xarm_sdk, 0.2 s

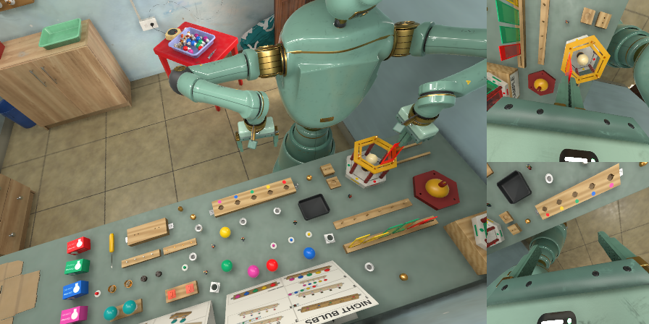R 337 -320 309, -1 1 -100, 0 -100 -1, 110. L 408 151 309, 0 1 -100, -99 -17 -1, 2. Base. Camera 832 -340 1042, -51 -5 -86, 10 99 -11
right.set_servo_cartesian([337.2, -320.0, 309.2, -179.7, 0.6, 0.1])
right.set_gripper_position(850)
left.set_servo_cartesian([408.2, 151.3, 308.6, -179.7, 0.3, -80.2])
left.set_gripper_position(14)
base.move(0.0, 0.0, 0.0)

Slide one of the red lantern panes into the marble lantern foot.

right.set_servo_cartesian([337.4, -319.8, 309.1, -179.7, 0.6, 0.1])
left.set_servo_cartesian([407.3, 150.5, 292.3, -179.8, 0.1, -80.1])
left.set_gripper_position(0)
base.move(0.0, 0.1, 0.0)
